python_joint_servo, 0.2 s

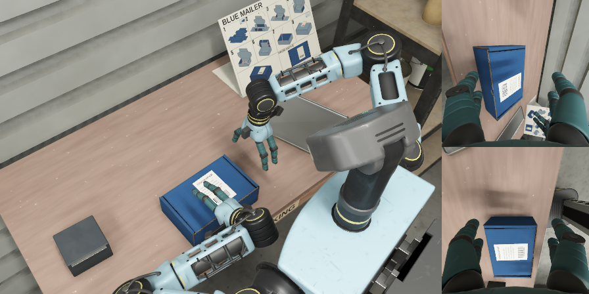R joints 113 56 -123 117 94 -72 -114, 427 -224 175, 2 0 -100, -99 14 -2, 112, tips 19 -66 131, 19 65 131, -19 66 131, -19 -65 131. L joints 58 26 -95 137 5 -104 -89, 379 11 178, 76 -11 -64, 63 -9 77, 112, tips 19 66 131, 19 -66 131, -19 -66 131, -19 66 131. Torso joints 744. Base. Camera -43 454 1193, 42 -47 -78, -75 -67 0
right.servo_j([1.971, 0.975, -2.144, 2.044, 1.641, -1.252, -1.998])
right.gripper.move(0.112)
right.move_thumb(0.019, -0.066, 0.131)
right.move_index(0.019, 0.065, 0.131)
right.move_middle(-0.019, 0.066, 0.131)
right.move_ring(-0.019, -0.065, 0.131)
left.servo_j([1.004, 0.454, -1.651, 2.385, 0.087, -1.807, -1.560])
left.gripper.move(0.112)
left.move_thumb(0.019, 0.066, 0.131)
left.move_index(0.019, -0.066, 0.131)
left.move_middle(-0.019, -0.066, 0.131)
left.move_ring(-0.019, 0.066, 0.131)
torso.move(0.744)
base.move(0.000, 0.000, 0.000)

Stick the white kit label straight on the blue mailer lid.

finish()
